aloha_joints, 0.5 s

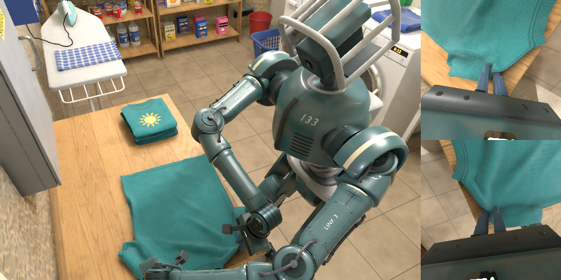R joints 86 -20 -112 81 -95 86 107, 324 115 29, 13 -27 -95, -9 -96 26, 12. L joints 70 21 -80 49 -77 67 -154, 597 98 19, -1 -50 -87, -11 86 -49, 11. Torso joints 384. Base. Camera 622 536 928, -31 -67 -68, -91 42 0
[1.220, 0.366, -1.404, 0.855, -1.346, 1.177, -2.686, 0.10, 1.506, -0.344, -1.949, 1.420, -1.653, 1.509, 1.867, 0.11, 0.384, 0.000, 0.000, 0.000]

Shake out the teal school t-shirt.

[1.218, 0.365, -1.406, 0.848, -1.348, 1.179, -2.689, 0.20, 1.506, -0.345, -1.949, 1.416, -1.652, 1.510, 1.865, 0.20, 0.383, 0.000, 0.000, 0.000]
